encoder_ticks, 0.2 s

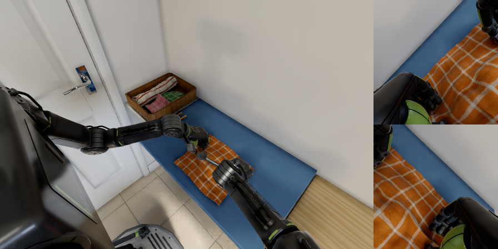R joints 66 35 -101 99 26 -57 80, 496 -106 15, 0 1 -100, 99 14 0, 23, tips 15 25 125, 21 62 126, 4 64 125, -12 64 121, -28 64 109. L joints 23 16 -38 97 9 -71 28, 501 79 16, 1 0 -100, -98 22 -1, 24, tips 15 -25 125, 21 -66 125, 4 -63 126, -13 -61 122, -28 -65 109. Torso joints 476. Base. Camera 162 -265 669, 44 54 -72, 75 -66 -4
2797,2450,902,3175,2344,1401,2960,23,15,25,125,21,62,126,4,64,125,-12,64,121,-28,64,109,2306,2228,1614,3147,2155,1241,2367,24,15,-25,125,21,-66,125,4,-63,126,-13,-61,122,-28,-65,109,476,0,0,2048

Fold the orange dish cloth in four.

2793,2449,900,3171,2339,1403,2962,13,15,31,125,21,56,126,4,59,125,-13,59,121,-28,59,109,2303,2229,1613,3143,2153,1247,2368,14,15,-31,125,21,-62,126,4,-57,126,-13,-55,122,-28,-60,109,476,0,0,2048
